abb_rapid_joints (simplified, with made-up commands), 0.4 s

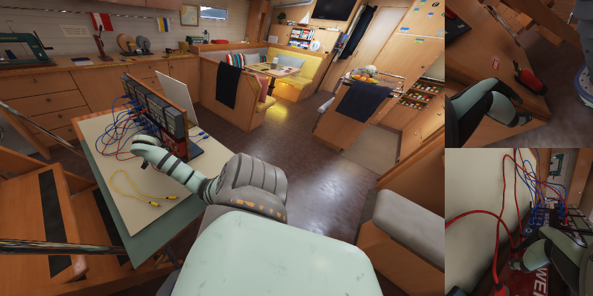R joints 20 24 13 98 9 -109 34, 452 -526 909, -32 -60 -74, 88 -47 0, 3, tips 11 28 105, 13 48 106, 6 38 54. L joints -27 31 -23 75 5 3 16, 131 339 538, 0 0 -100, -99 17 0, 13, tips 13 -22 105, 13 -57 105, 5 -37 62. Torso joints 280. Base. Head -72 40. Camera 62 -81 1415, 17 -73 -66, -95 -30 8
T_ROB_R: MoveAbsJ [20.4,24.0,12.6,98.3,9.0,-108.8,33.6], v10, fine, tool0;
T_ROB_R: g_MoveTo 2.6;
T_ROB_R: Set_thumb [11.1,27.6,104.7];
T_ROB_R: Set_index [13.3,48.0,105.6];
T_ROB_R: Set_middle [5.6,37.6,53.9];
T_ROB_L: MoveAbsJ [-27.0,30.7,-23.4,74.6,5.5,3.1,16.5], v10, fine, tool0;
T_ROB_L: g_MoveTo 12.8;
T_ROB_L: Set_thumb [13.0,-21.5,104.9];
T_ROB_L: Set_index [12.7,-57.1,105.4];
T_ROB_L: Set_middle [4.8,-36.7,62.3];
Set_torso [279.7];
Set_base [0.0,0.0,0.0];
Set_head [-72.4,40.3];

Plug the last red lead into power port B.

T_ROB_R: MoveAbsJ [20.0,24.5,13.0,98.5,9.3,-108.5,33.3], v10, fine, tool0;
T_ROB_R: g_MoveTo 0.0;
T_ROB_R: Set_thumb [13.5,41.4,100.7];
T_ROB_R: Set_index [15.4,36.8,101.5];
T_ROB_R: Set_middle [5.6,37.5,53.7];
T_ROB_L: MoveAbsJ [-27.1,30.7,-23.4,74.7,5.4,3.0,16.4], v10, fine, tool0;
T_ROB_L: Set_thumb [12.6,-21.3,104.9];
T_ROB_L: Set_index [12.6,-56.8,105.4];
T_ROB_L: Set_middle [4.7,-36.8,62.5];
